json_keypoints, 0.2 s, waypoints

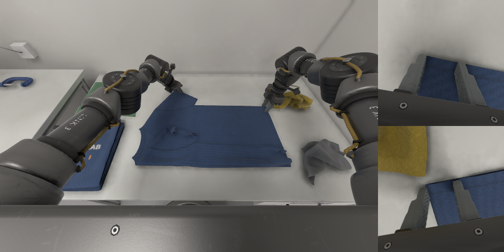R 654 -432 775, 0 1 -100, -100 0 0, 35. L 791 71 777, 45 -28 -85, -53 -84 0, 42. Base. Head 0 55. Camera 122 0 1352, 57 0 -82, 0 -100 0
{"right": {"points": [654.4, -433.0, 894.5, 682.0, -432.1, 774.6, 626.9, -432.0, 774.5]}, "left": {"points": [737.8, 104.5, 879.4, 774.8, 44.5, 777.4, 808.0, 97.0, 777.5]}, "base": [0.0, 0.0, 0.000], "head": [0.001, 0.961]}

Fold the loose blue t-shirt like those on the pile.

{"right": {"points": [654.7, -432.4, 890.3, 680.8, -431.4, 770.3, 628.7, -431.4, 770.3]}, "left": {"points": [737.1, 104.2, 876.0, 774.1, 44.7, 773.8, 807.0, 96.8, 774.0]}, "base": [0.2, 0.0, 0.000], "head": [0.002, 0.961]}
